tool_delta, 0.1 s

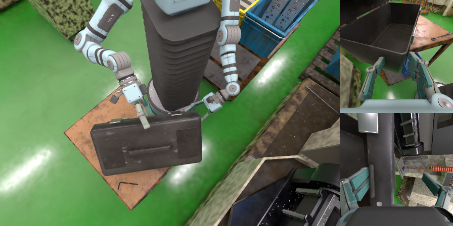R -70 595 182, 40 50 -77, 7 -85 -52, 120. L 125 818 290, -76 51 -39, -45 0 89, 59. Camera 1670, 1 94 35, 100 -1 0

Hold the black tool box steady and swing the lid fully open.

R495516515505497502473 L500500500500500500500
